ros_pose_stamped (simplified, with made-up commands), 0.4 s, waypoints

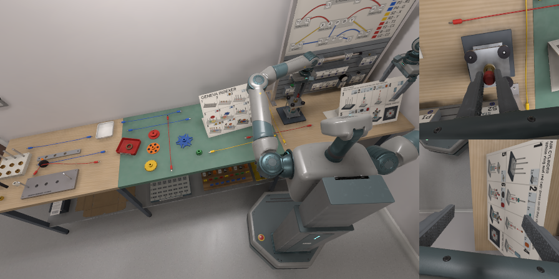R 487 -465 345, 0 0 -100, 100 1 0, 128. L 632 -56 198, 0 0 -100, -16 99 0, 21. Base. Camera -381 449 1192, 58 6 -82, -1 -100 -8
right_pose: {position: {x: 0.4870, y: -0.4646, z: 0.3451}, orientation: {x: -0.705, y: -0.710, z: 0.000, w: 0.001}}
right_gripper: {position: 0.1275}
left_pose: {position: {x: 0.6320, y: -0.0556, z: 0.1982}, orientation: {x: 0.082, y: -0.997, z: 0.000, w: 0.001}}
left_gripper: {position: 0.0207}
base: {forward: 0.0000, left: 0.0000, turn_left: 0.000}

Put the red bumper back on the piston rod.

right_pose: {position: {x: 0.4867, y: -0.4646, z: 0.3452}, orientation: {x: -0.705, y: -0.710, z: 0.000, w: 0.002}}
left_pose: {position: {x: 0.6322, y: -0.0555, z: 0.1833}, orientation: {x: 0.082, y: -0.997, z: 0.000, w: 0.001}}
left_gripper: {position: 0.0001}
